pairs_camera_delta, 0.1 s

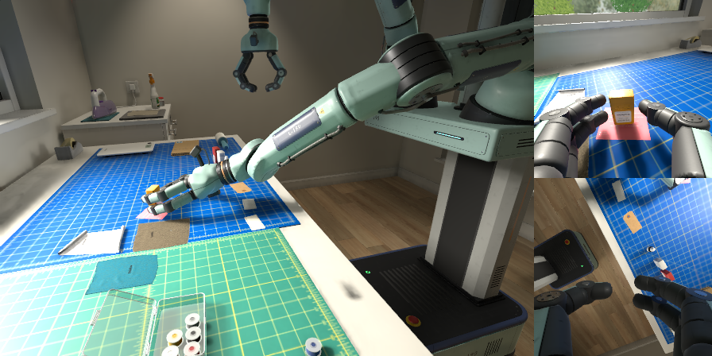R -20 -278 915, 2 93 36, -97 -7 23, 30, tips 0 -27 159, 15 26 160, -15 26 160. L -275 47 731, -93 32 18, 6 -35 94, 52, tips 0 37 177, 15 -37 178, -15 -37 178. Camera 344, -2 -93 -36

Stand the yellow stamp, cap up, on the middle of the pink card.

R: position x=+0 y=+0 z=+0 grip=-1 thumb thumb_x=+0 thumb_y=-1 thumb_z=+0 index index_x=+0 index_y=+0 index_z=+0 middle middle_x=+0 middle_y=+0 middle_z=+0 | L: position x=+22 y=-10 z=-5 grip=+17 thumb thumb_x=+0 thumb_y=+9 thumb_z=+0 index index_x=+0 index_y=-8 index_z=+0 middle middle_x=+0 middle_y=-8 middle_z=+0
